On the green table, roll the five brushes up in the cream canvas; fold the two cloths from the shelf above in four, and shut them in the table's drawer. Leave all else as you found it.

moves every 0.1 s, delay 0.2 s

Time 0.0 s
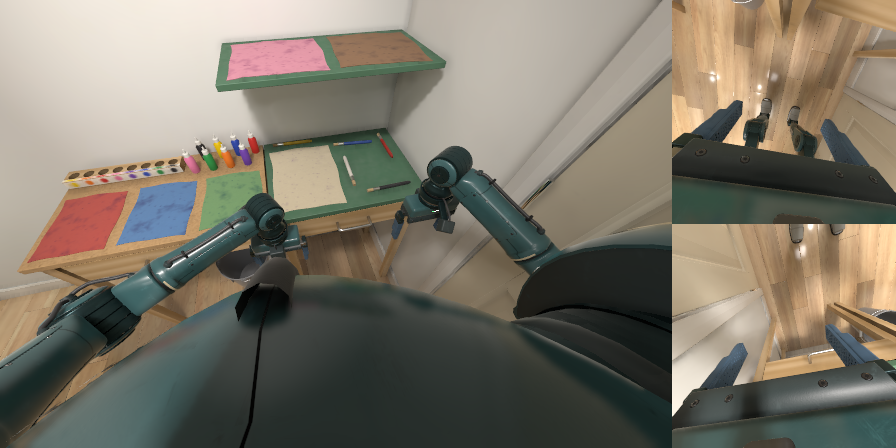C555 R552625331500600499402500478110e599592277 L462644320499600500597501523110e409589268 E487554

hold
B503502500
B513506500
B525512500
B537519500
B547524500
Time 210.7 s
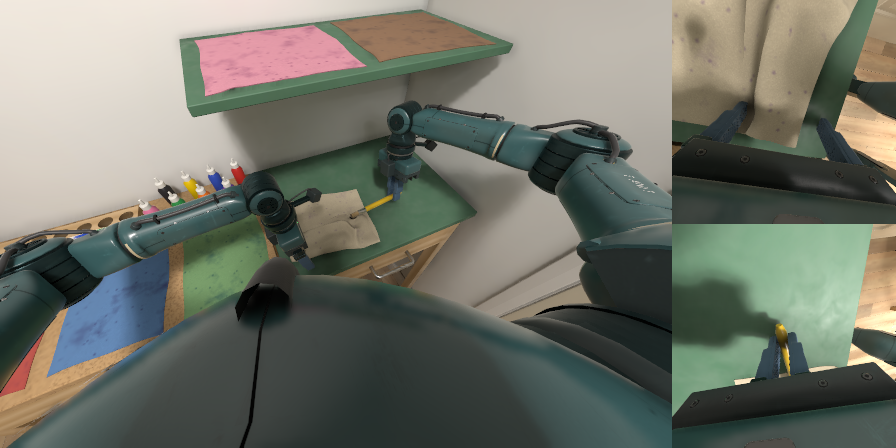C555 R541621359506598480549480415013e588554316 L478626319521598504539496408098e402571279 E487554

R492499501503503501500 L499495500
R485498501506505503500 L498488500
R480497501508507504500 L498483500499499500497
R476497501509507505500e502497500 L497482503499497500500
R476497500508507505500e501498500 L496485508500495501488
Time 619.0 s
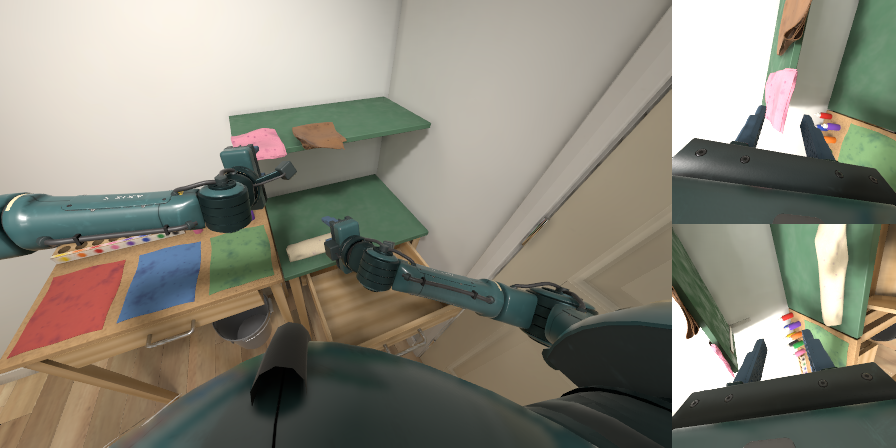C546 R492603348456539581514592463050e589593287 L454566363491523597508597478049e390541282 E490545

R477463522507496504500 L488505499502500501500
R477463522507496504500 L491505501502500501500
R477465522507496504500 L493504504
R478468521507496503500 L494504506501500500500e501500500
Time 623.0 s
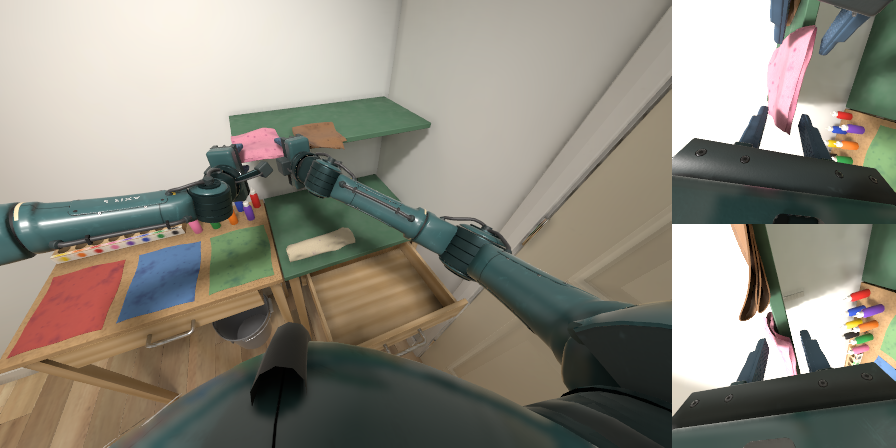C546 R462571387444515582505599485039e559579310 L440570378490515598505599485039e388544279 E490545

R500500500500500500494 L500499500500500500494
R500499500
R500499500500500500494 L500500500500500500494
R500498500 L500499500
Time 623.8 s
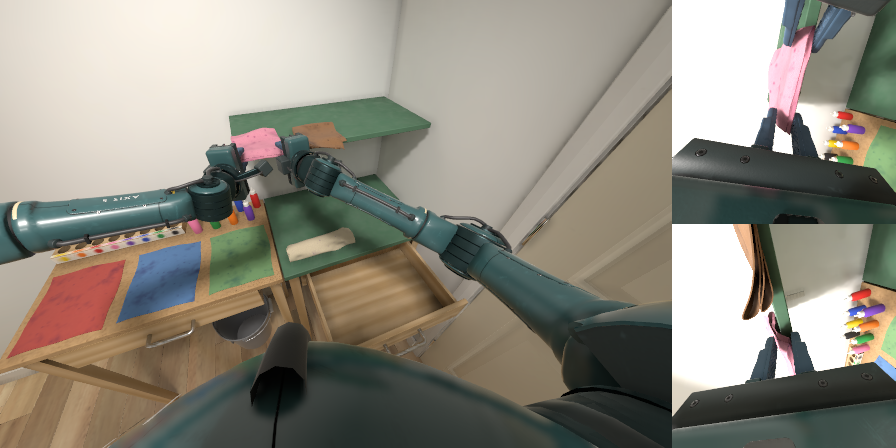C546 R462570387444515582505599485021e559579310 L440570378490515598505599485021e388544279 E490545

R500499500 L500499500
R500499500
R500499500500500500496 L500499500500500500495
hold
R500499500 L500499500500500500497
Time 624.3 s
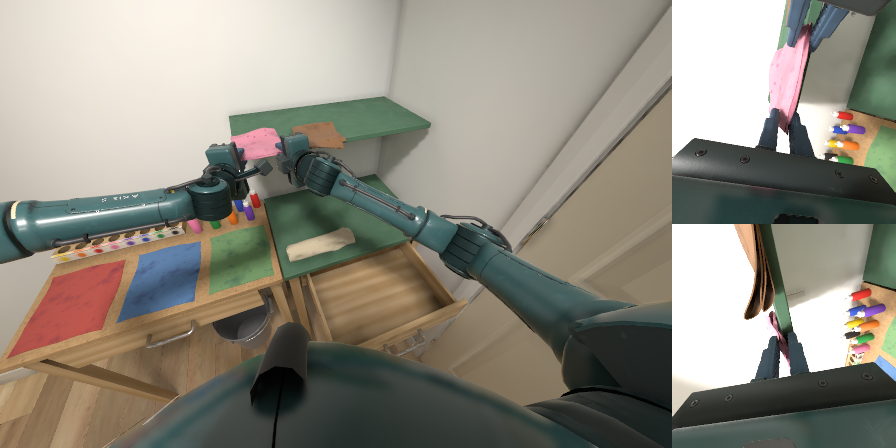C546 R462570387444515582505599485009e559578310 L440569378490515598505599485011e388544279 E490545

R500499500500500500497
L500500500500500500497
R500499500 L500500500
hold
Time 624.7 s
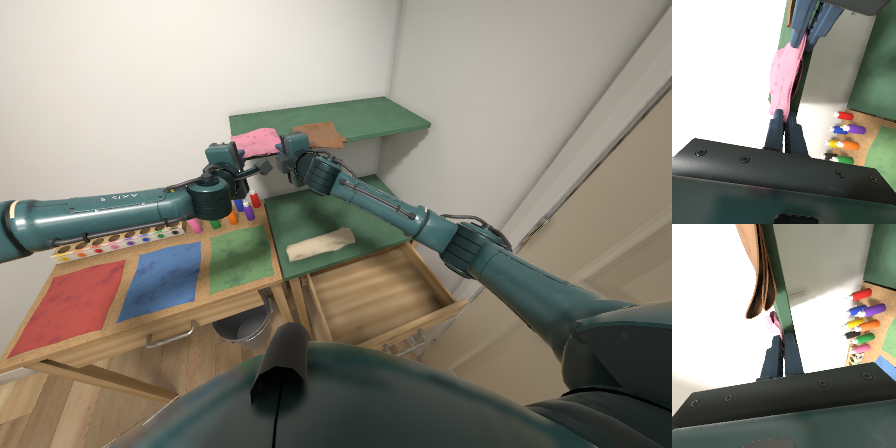C546 R462569387444515582505599485004e559578310 L440569378490515598505599485005e388543279 E490545

hold
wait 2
L500499500
hold
hold
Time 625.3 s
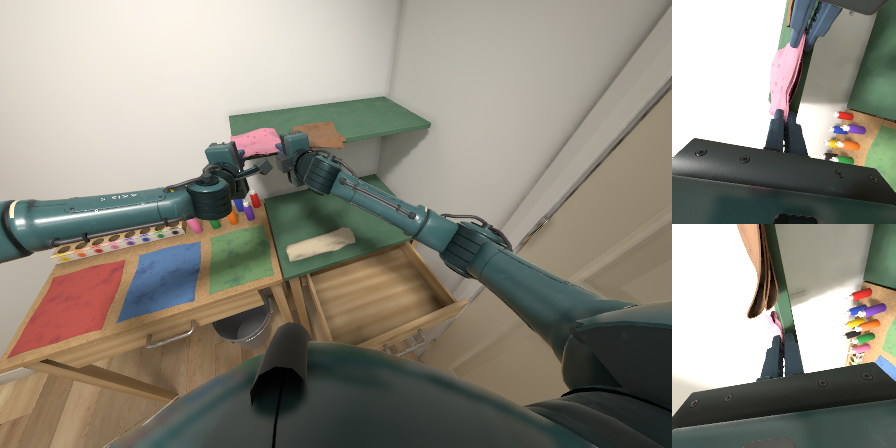C546 R462569387444515582505599485004e559578310 L440569378490515598505599485004e388543279 E490545

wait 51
R501498499 L500499499
R501497499499500500500 L501497499
R501494498 L501495498499500499500
R501492497498500499500 L501493497498499499500
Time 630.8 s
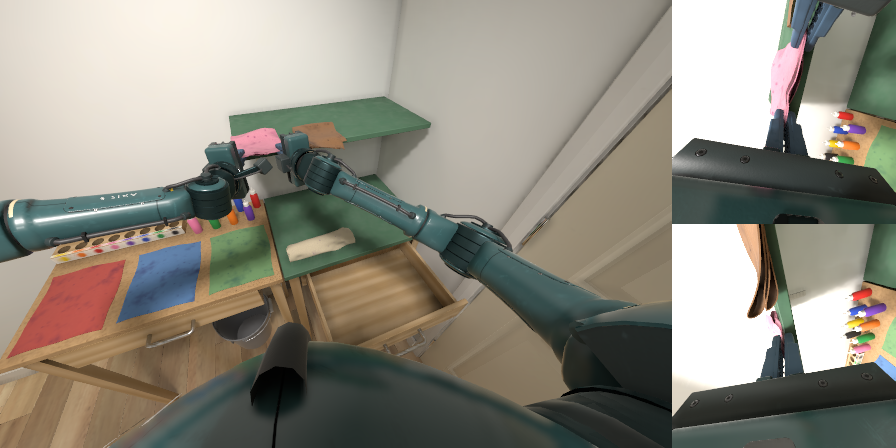C546 R462569386444515582505599485004e559578310 L440568378490515598505599485004e388543279 E490545

R502490496498500499500 L501491497498499499500
R502489496497500499500 L502489496498500499500
R502487495497500499500 L502488495497500498500
R502485493496500498500 L501486494496500498500
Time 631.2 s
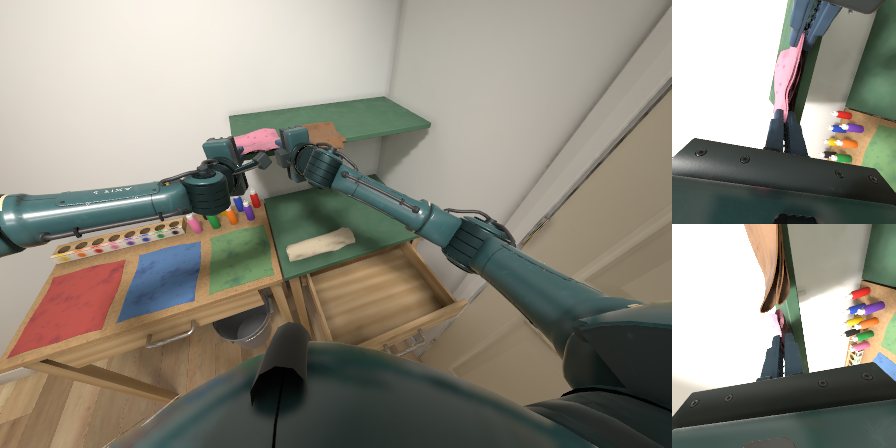C546 R463565385445518581506598482004e560575312 L441565377490518598506598483004e387541279 E490545

R502484492496500498500e504484507 L502484493496500499500
R502484492495499498500 L503484492495500499500
R503485493495500499500 L503485492495500498500
R503486494496500499500 L503486493496500498500e498487497
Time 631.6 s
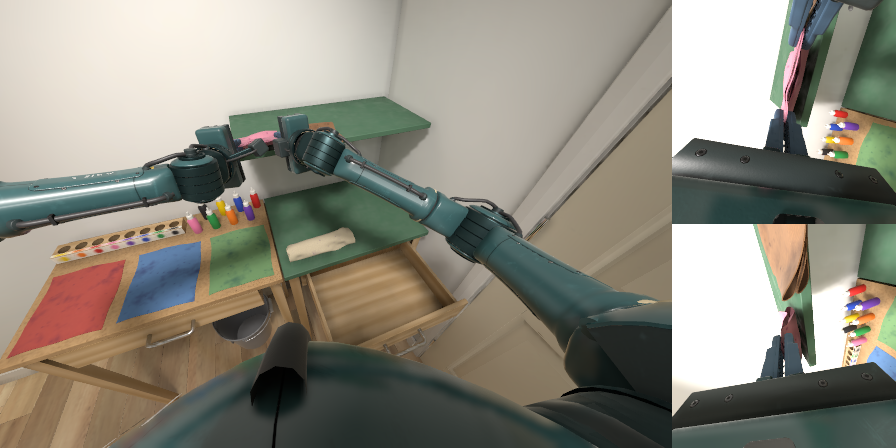C546 R464560383445523580508597478004e561571314 L441560374490523597508597478004e386537278 E490545

R502489495497500499500 L502490495497500499500e499489498
R501492497498500499500 L501493497e500493499
R500497498 L500497499499500500500e501496500
L500499500
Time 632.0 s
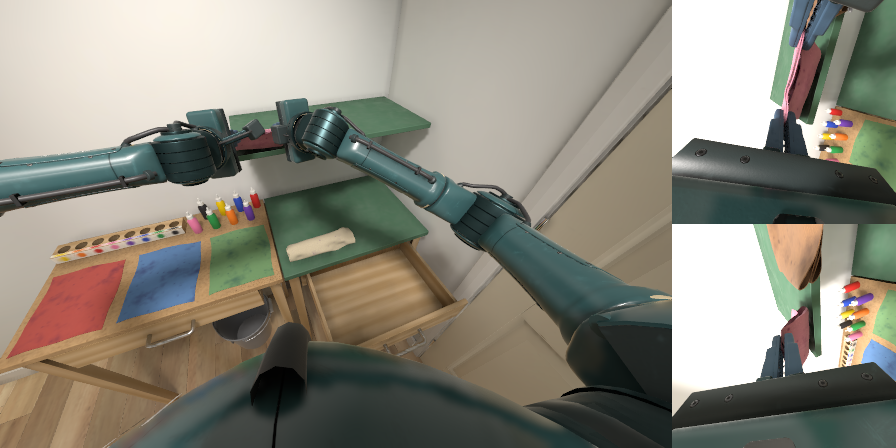C546 R465554380445529578510595472004e562565316 L442554371491529595510595472004e386531277 E490545

R500500500
hold
hold
R501499499499500500500 L501499498499500499500
R502497497498500499500 L502497497498500499500
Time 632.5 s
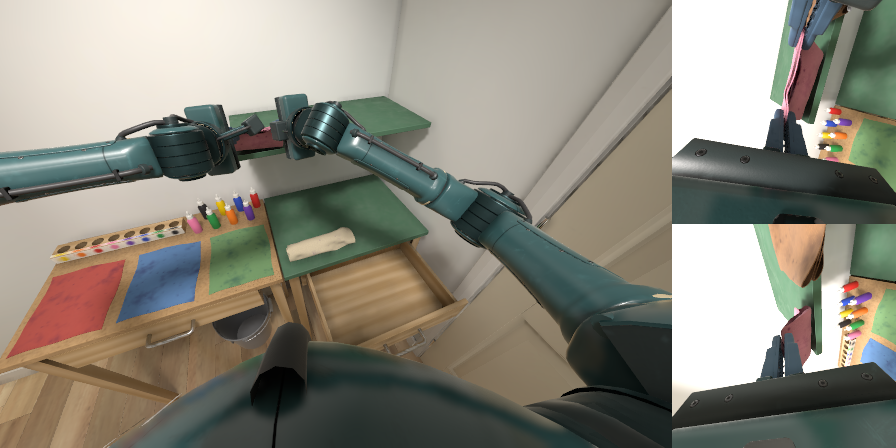C546 R465553379445530578511595471004e562565316 L443553371491530595510595471004e386531277 E490545

R503493494497500499500 L502494494497500499500
R504492492496500499500 L503492492496500499500
R504490490495500498500 L504490489495500498500
R505489488495500498500 L506489488494500498500
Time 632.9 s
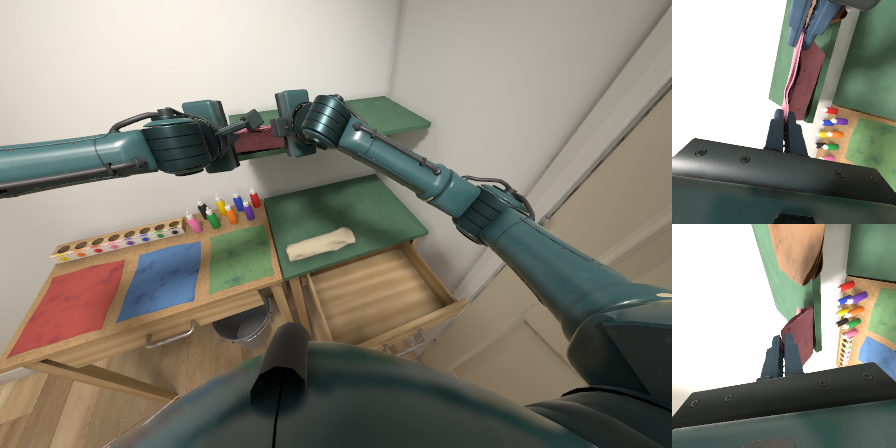C546 R466551378446533577512594468004e562563317 L443551369491533594512594468004e386529277 E490545

R507491487494500498500 L507490487494500498500
R509494486494500498500 L509494485493500498500
R511497484493500497500 L511498483493500498500
R513502482493500497500 L513502482493500498500
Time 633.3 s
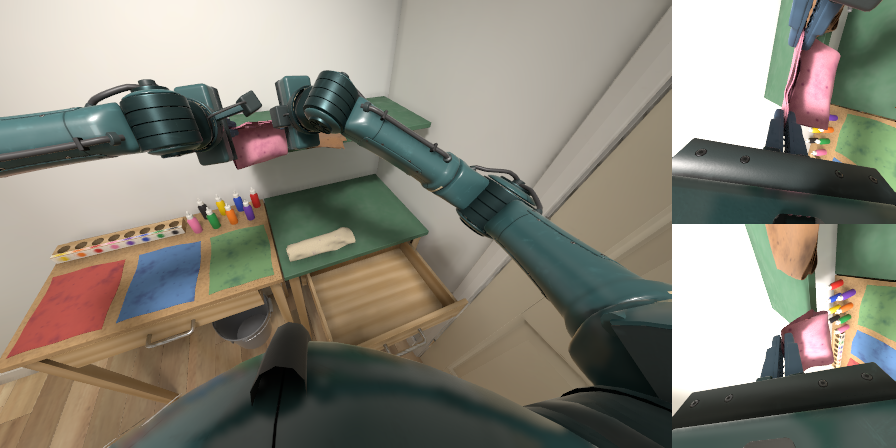C546 R468547373447541574514591461004e563560318 L446547364492541591515591461004e386525276 E490545

R516508481494500498500 L516508482494500497500
R518514482494500498500 L518514482494500497500
R519520484494500498500 L519520484494500498500
R520525487495500498500 L520524486495500499500e510503511
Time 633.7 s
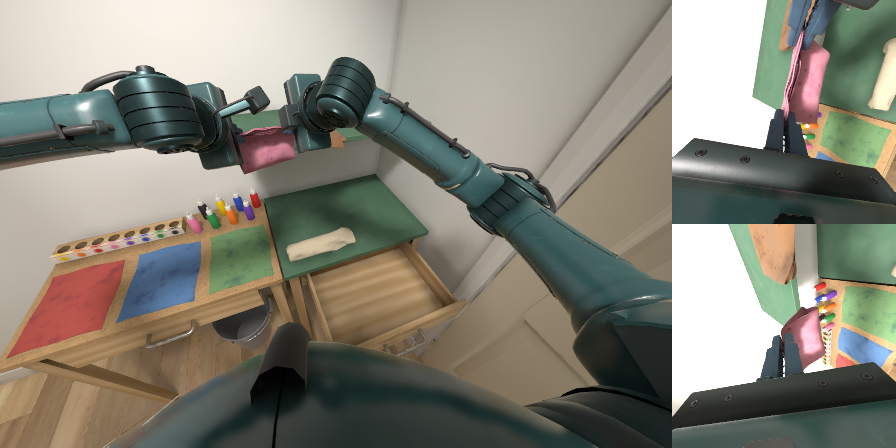C546 R475550364448550570518586452004e569559317 L453550356494550586518586452004e388524277 E490545

R521530489495500498500 L521529488495500499500e514506514
R522532490496500498500 L522532490496500498500e513510514
R522533491496500498500 L521534491496500498500e516514515
R521534492496500499500 L521534492496500499500e517513515
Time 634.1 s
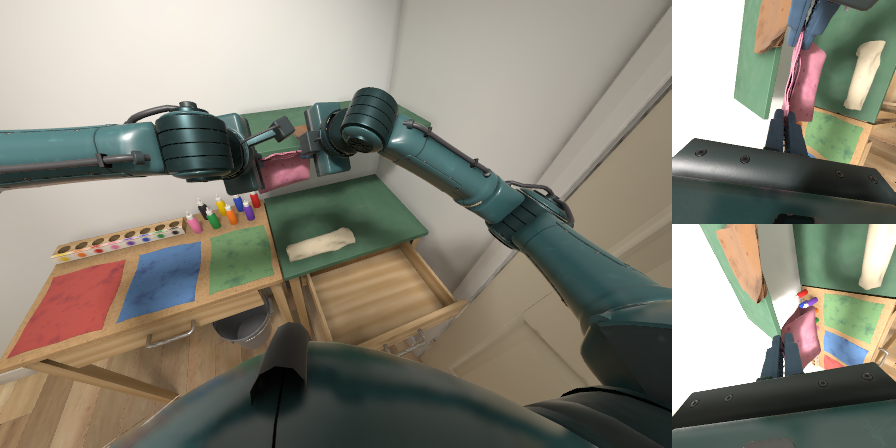C546 R484562359450556566520582446004e578565312 L462562350496556583520582446004e393527283 E490545

R521534493496500499500 L521534493496500499500
R520535495496500498500 L520535495496500498500
R519535497496500498500 L518536497496500498500
R518536499496500498500 L518536499496500498500
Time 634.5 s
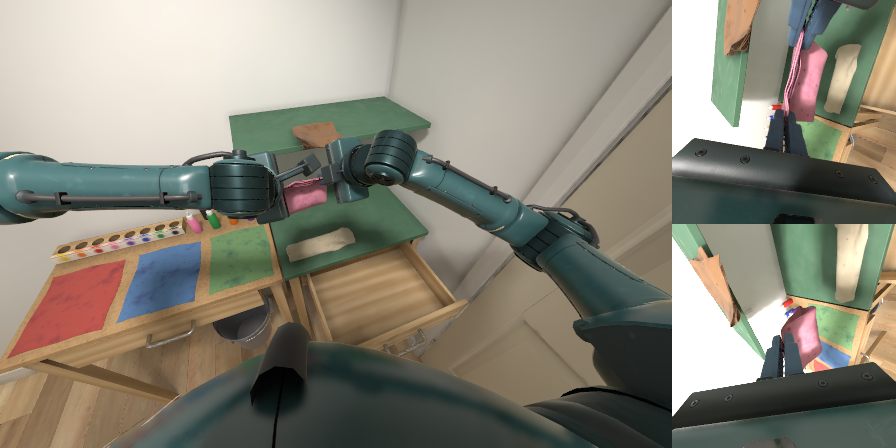C546 R492574356451559563521579442004e586570307 L470574348496560580521579442004e398531287 E490545

R518537501496500498500 L518536500496500499500
R518537502496500499500 L517536500496500499500
R517537501496500499500 L517537501496500498500e516519507
R517537501496500499500 L517537501496500498500e518517507
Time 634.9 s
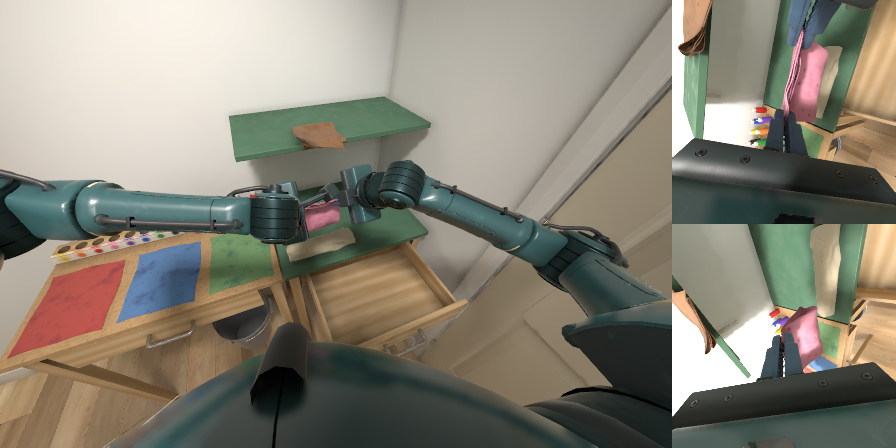C546 R500590356452564560523575438004e594574300 L477590347497564577523575438004e405540292 E490545

R517537501496500498500 L516537501496500498500
R516537501496500498500 L515537501496500499500
R513537501496500498500 L513537501496500499500
R510539501496500499500 L511538500495500498500
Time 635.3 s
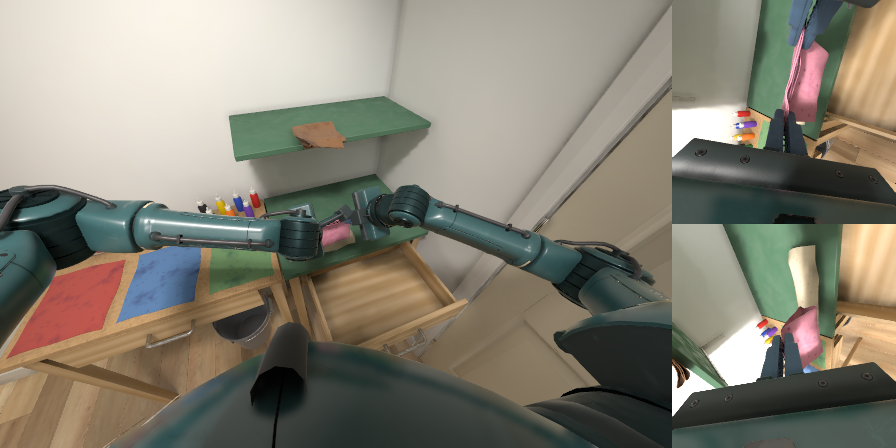C546 R507607356454569556525570433004e600577293 L485607348499569573525571434004e414551295 E490545

R508539501496500499500 L508539500495500498500
R506539500496500498500 L505539500496501498500e509519498
R504538500496500498500 L503538500496501498500e507517497
R502535500496500499500 L503535500496500498500e507516497
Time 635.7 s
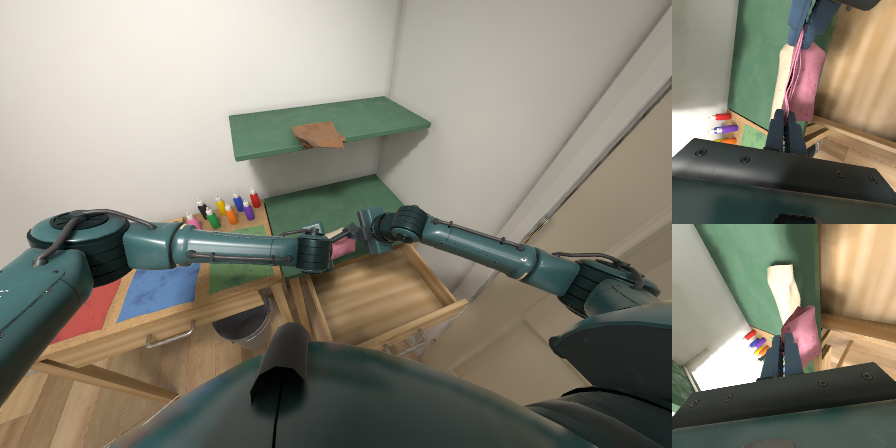C546 R511624356455573551526566429004e601580290 L489624348501573568526566429004e419560295 E490545

R502531500497500499500 L502531500496500499500
R502526501497501499500 L501527500497500499500
R501523501497500499500 L500523500497500499500
R500521500498500499500 L500520501498500499500
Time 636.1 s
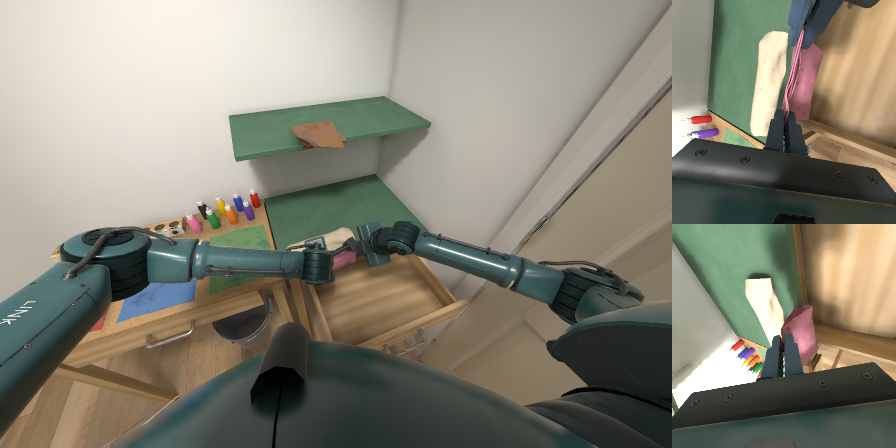C546 R512637357456576548527562426004e598584289 L490638348502576564527562426004e422566294 E490545

R500520500498500499500 L500519501498500499500
R500519500498500499500 L500520500497500499500
R500517501498500499500 L499518500
R500515500498500499500 L499515500498500499500
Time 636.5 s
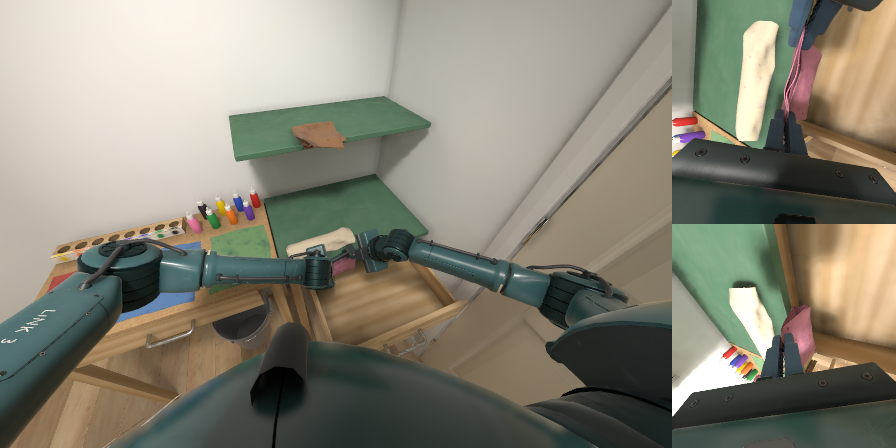C546 R512645357457578546528559424004e596586289 L490645348503578562528559424004e423570293 E490545

R500511500 L500510500
R500507500 L500506500
L500503500
hold
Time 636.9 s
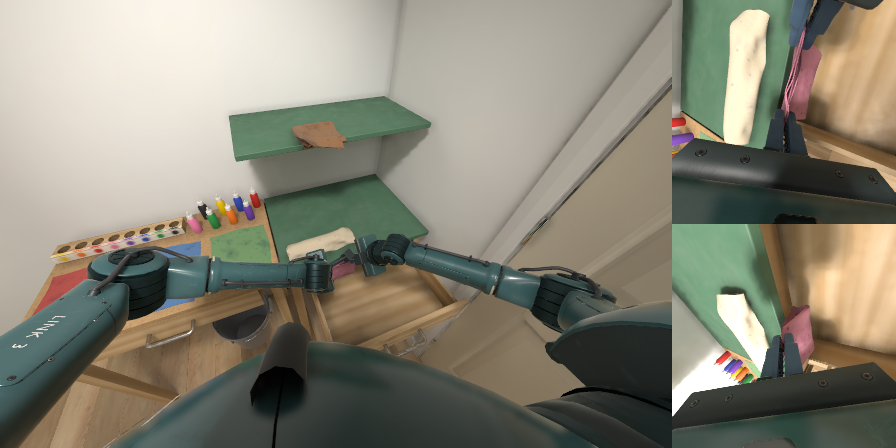C546 R512651357458579544528558423004e594588289 L489651349504579561528557423004e425573291 E490545

hold
hold
hold
R501502501499500500500 L501502500e503498501
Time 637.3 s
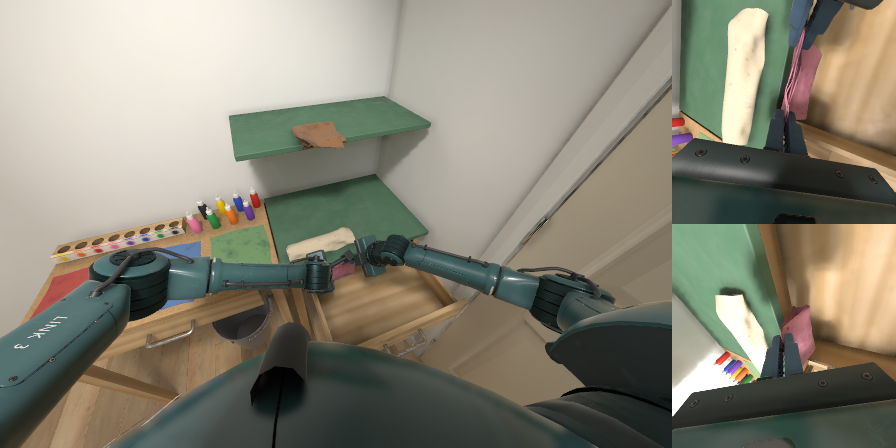C546 R512651357458579544528558423004e593588289 L489651349504579561528557423004e425573291 E490545

R502505502 L502505501499500500500
R503509502499500499500 L503509502
R504512502 L503512502498500499500
R504513503499500499500 L504514502498500499500
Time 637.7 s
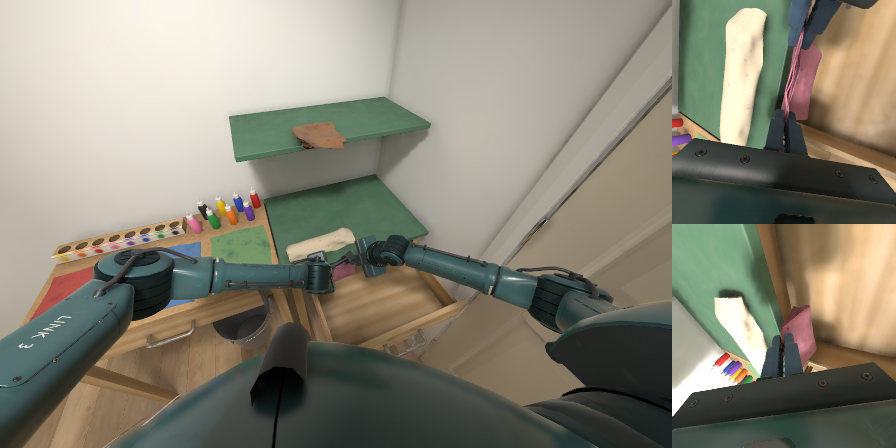C546 R513654357458580543529557423004e593588290 L490654349504580560528557423004e427574291 E490545

R505514503498501499500 L505514503
R505514502 L505515501498500500500
R504514500498500500500 L504514500
R503514497498500499500 L503514497498500499500
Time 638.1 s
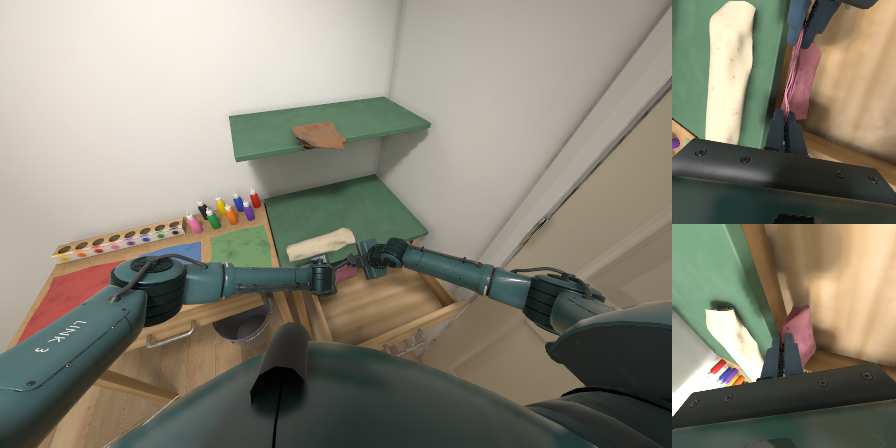C546 R514659358459581542528555421004e591589290 L492659350504581559529555422004e430576291 E490545

R503513495498500499500 L503514495498500499500
R503514493498500499500 L503513493498500499500
R503514492498500499500 L503513492498500499500
R503513491498500499500 L503513492498500499500
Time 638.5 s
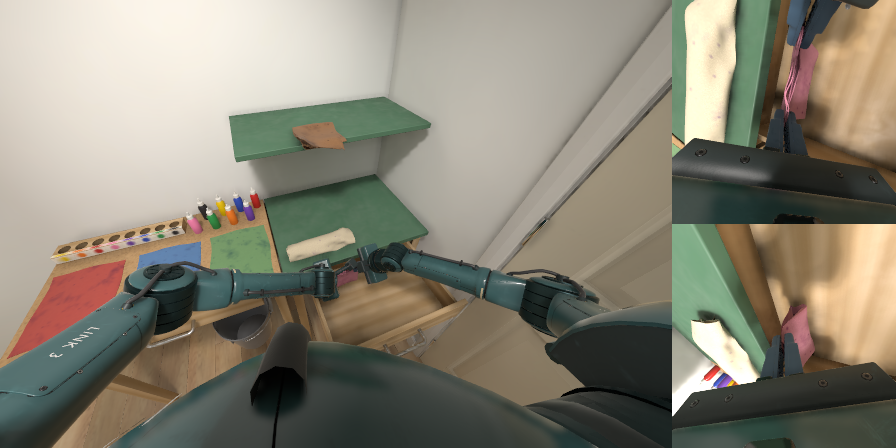C546 R516665357460583539529552420004e590590289 L493666348505583556529552420004e434581289 E490545

R504512490498500500500 L503512490498500499500
R505512489498500500500 L504511489498500499500e504504498
R505511489498500499500 L504511488497500499500e504503499
R505511489498500499500 L505511488
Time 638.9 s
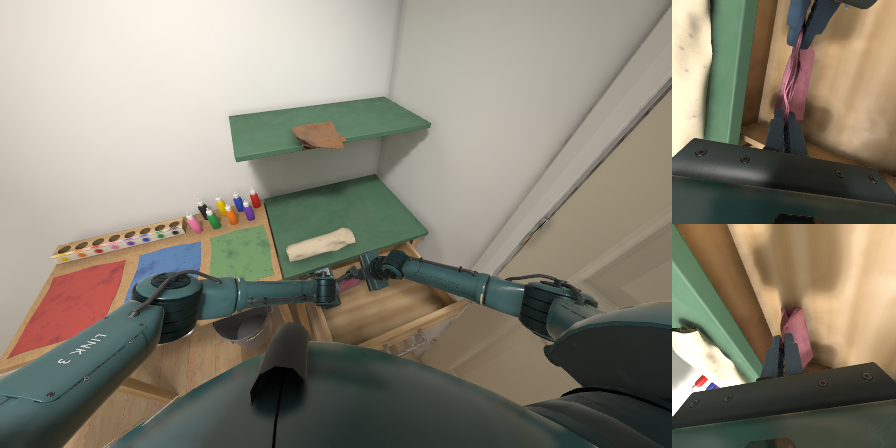C546 R517671352461584537530550418004e590592288 L495671344506584554530550419004e435583287 E490545

R504511488497500499500 L505511488497500499500
R504510488497500499500 L504510488
R504509488498500499500 L504509489498500499500
R505509488498500499500 L504509488497500499500
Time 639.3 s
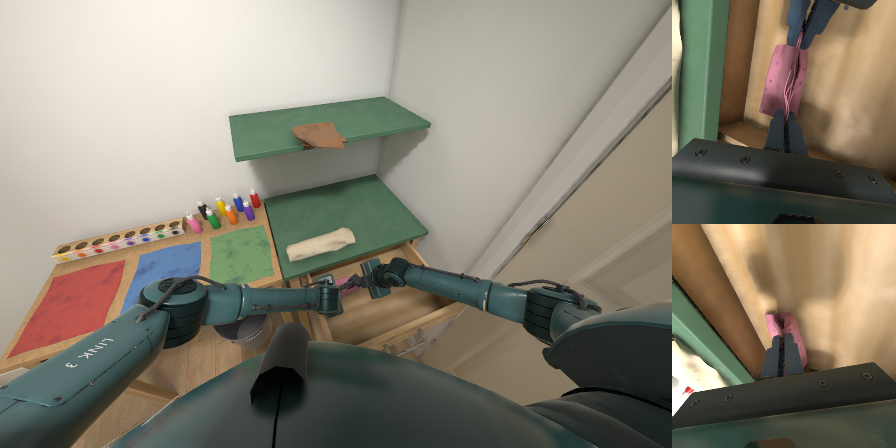C546 R519675348462586534530546417004e591593286 L497675339507586551530547417004e436585286 E490545

R504509488497500499500 L504509488
R504509488 L504508488497500499500
R504508488498500499500 L504508488
R504507489498500499500 L504507489497500499500
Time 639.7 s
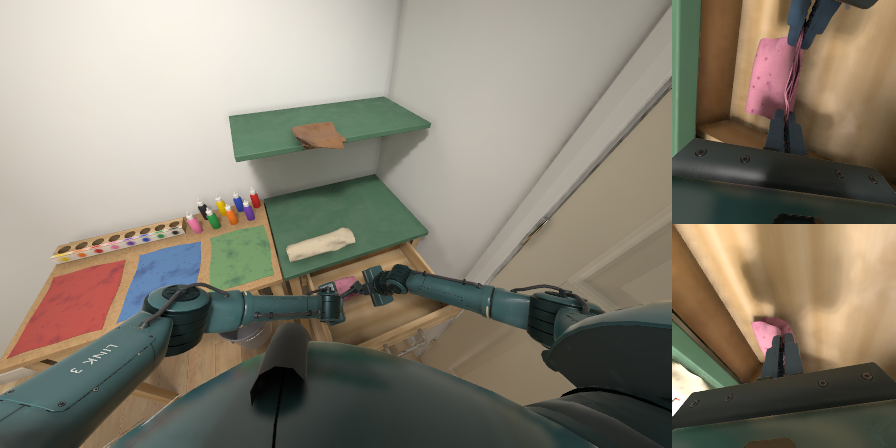C546 R521678343463587532531544415004e592593284 L498678335508587549531544416004e437587284 E490545

R504506490497500499500 L504506489
R504505490497500499500 L504505490497500499500
R504504490498500499500 L504505490
R504504491498500499500 L503504491498500499500
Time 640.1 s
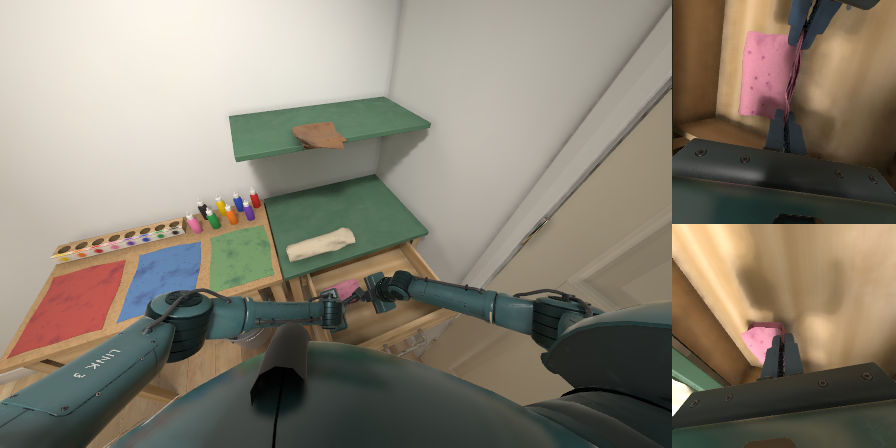C546 R522681339464589529531540414004e593594283 L500681330509588546531541414004e438589283 E490545

R503504492498500499500 L503503491498500499500
R502502494498500500500 L502502494498500500500
R502502496 L501502496498500500500
R501501498 L501501498
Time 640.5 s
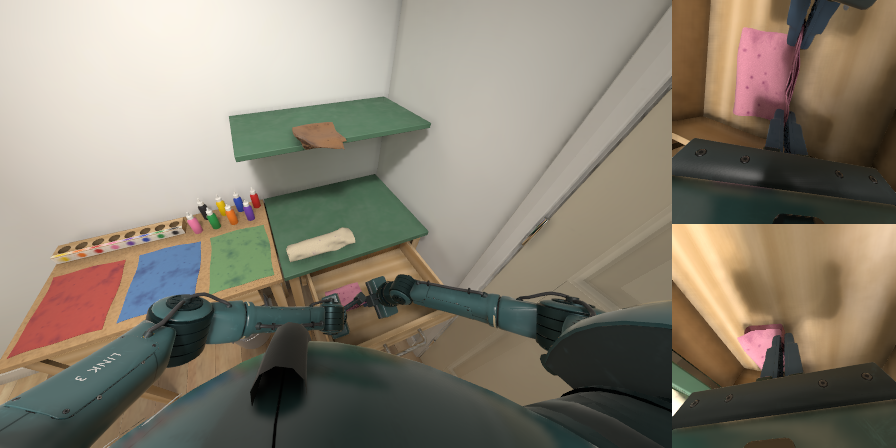C546 R524683334465590526532537413004e594594281 L501683326510590543532538413004e438590282 E490545

hold
hold
R500500500500500500514 L500500500500500500515
hold
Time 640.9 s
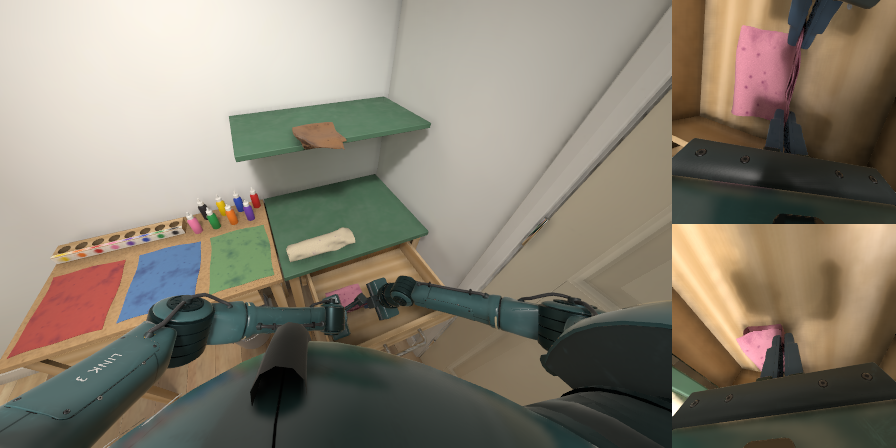C546 R524683334465590526532537413004e594594281 L502683326510590542532537413004e438591282 E490545

hold
hold
hold
hold
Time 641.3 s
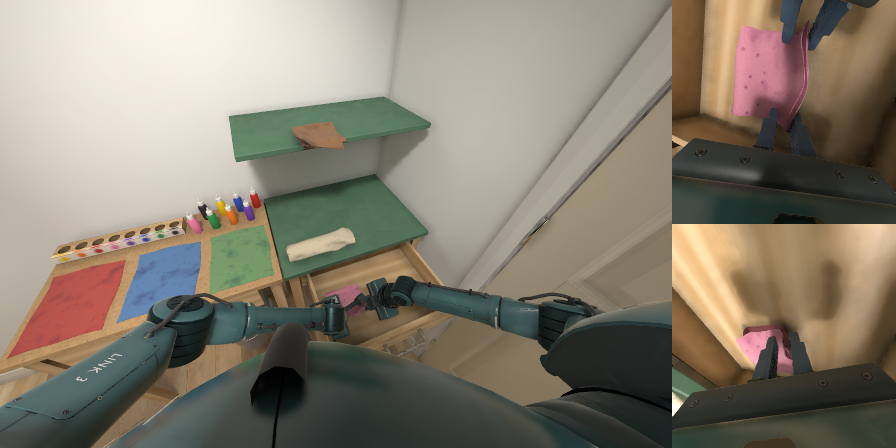C546 R524683334465590526532537413018e594594281 L502683326510590542532537413019e438591281 E490545

R500499499 L500499499
R500497498500500500503 L501498498
R501496497 L501497498501500500503
R502496496 L501495497
R502495495 L502494495
R502494495500499499500 L502494495e498496504
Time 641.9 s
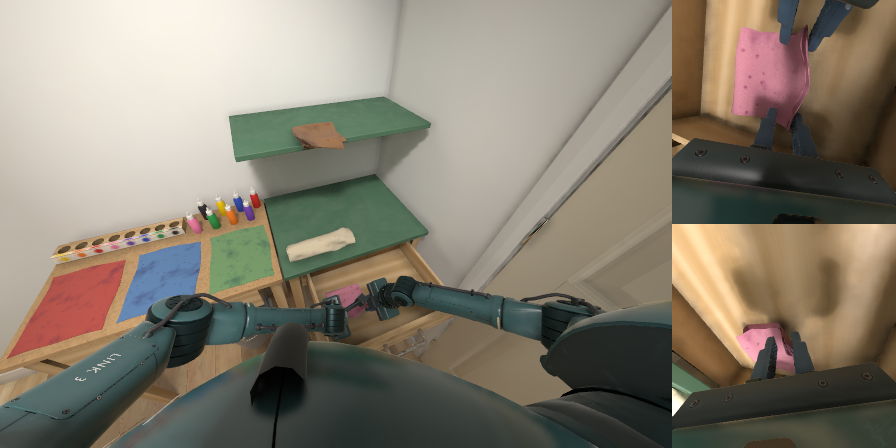C546 R524682333465590526532537413021e595593281 L502682325510590543532538413022e438590282 E490545

R502493494 L502493494
R502492493499500500503 L502492494499500500500
R503491493 L502491493499500499503
R502490494499500500504 L503490493499500499505
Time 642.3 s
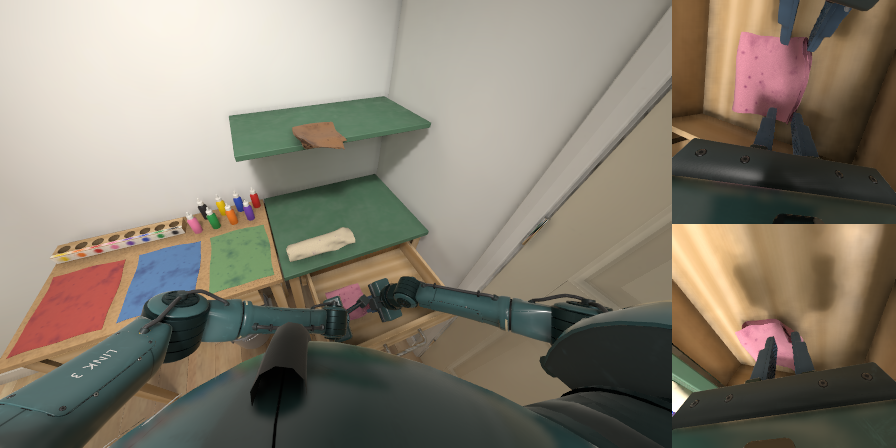C546 R525679330465590525533537413021e598592280 L503679322510590543532538413022e436589283 E490545

R502487495500500500500 L502487494500500500500
R501484496501500500500 L502484496501500501500
R501481496502500500500 L501481497502500501500
R501480497502500501505 L501480497502500501505
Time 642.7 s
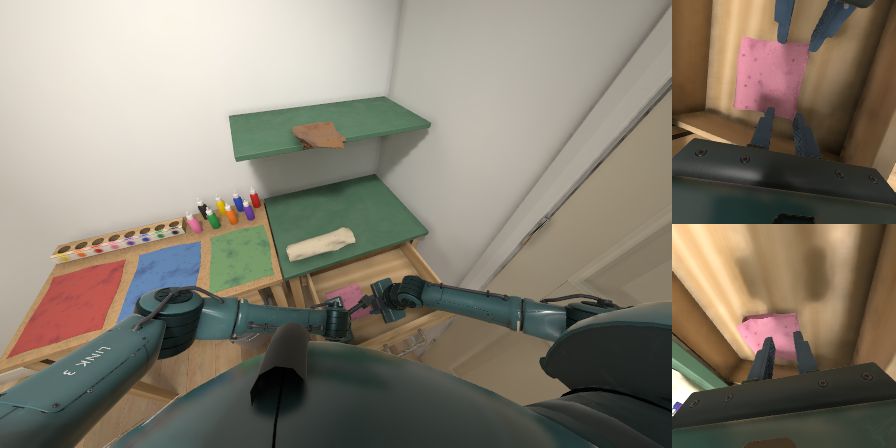C546 R526674328465590525532536413027e601590279 L504674320511590542532537413027e434588283 E490545

R501480497502500501500 L501480498502500501500
R501482497 L501482498
R501485498501500501500 L500486498501500501500
R500489500 L500490499
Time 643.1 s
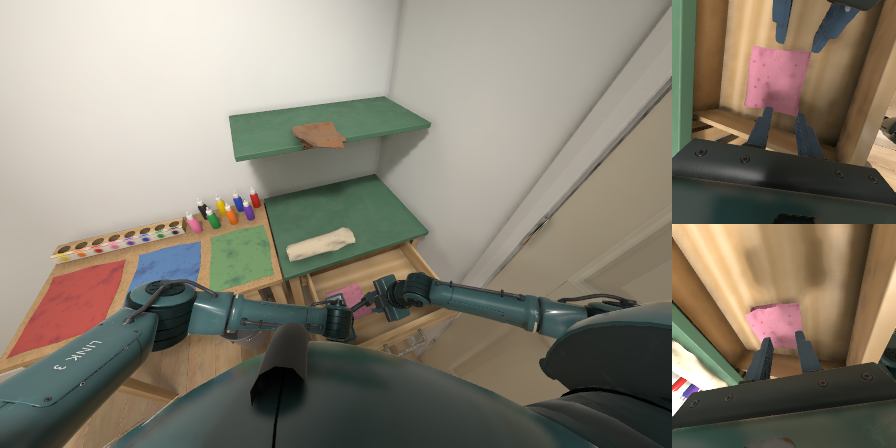C546 R527665327465589527532539414032e606586277 L504665319510589545532540414032e431585286 E490545

R500495500501500500500 L500494499501500500500
Le500497502
L500500500
hold
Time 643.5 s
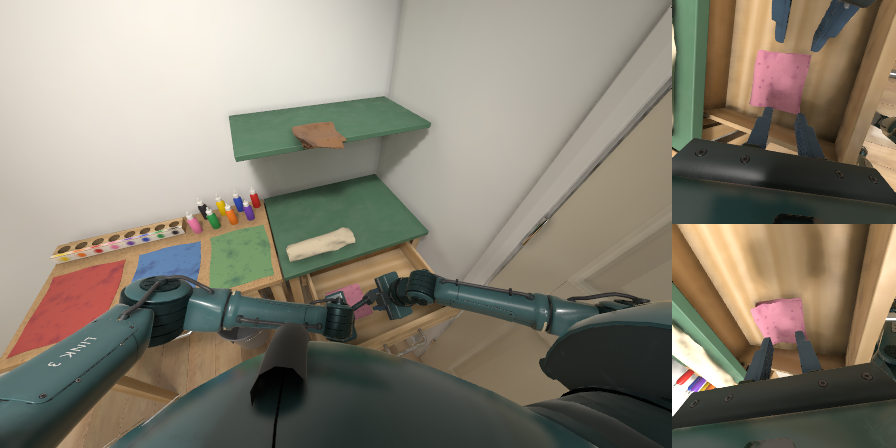C546 R527662327464589529532541414032e607585277 L504662318509588546532541414032e431583286 E490545

R500500500500500500503 L500500501500500500503
R498495504501500500500 L498495504501500500500
R497488509503500500500 L496488509503500500500
R494478516507501501500 L493478516507501501500
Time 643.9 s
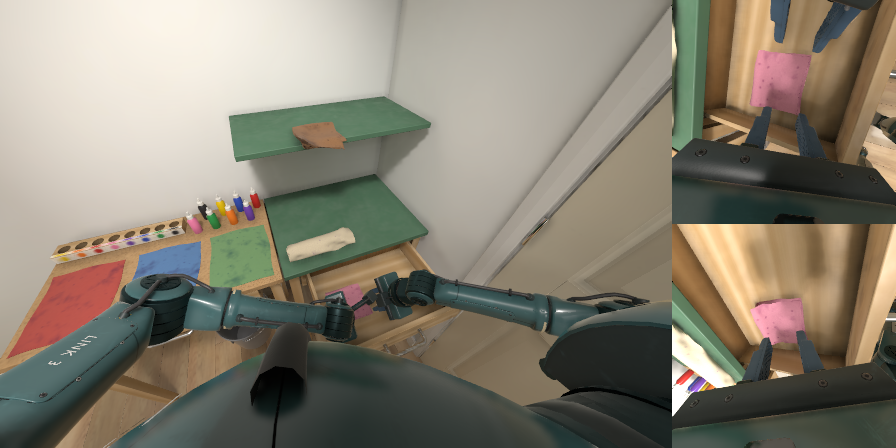C546 R526661327464589529532541414035e607585277 L504661319509588546532541415035e430583287 E490545

R492470522509502501506 L490470522509502501506
R490464527510502501500 L488465526510502501500
R489461529511502501503 L488463528511502501503e486478509
R490461528512502501500 L488461528511502501500e487477509
